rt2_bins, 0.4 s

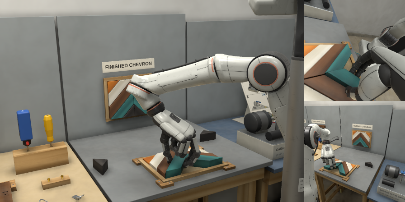R 380 330 49, 9 4 -100, -42 -91 -7, 37, tips 22 37 176, 33 96 178, 8 96 177, -15 61 80, -31 60 72. Base. Camera -673 541 533, 96 -11 -24, -12 -99 -3

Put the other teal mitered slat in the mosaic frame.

0 130 131 128 129 128 128 180 127 119 130 128 132 129 128 133 129 128 128 128 128 128 128 128 128 128
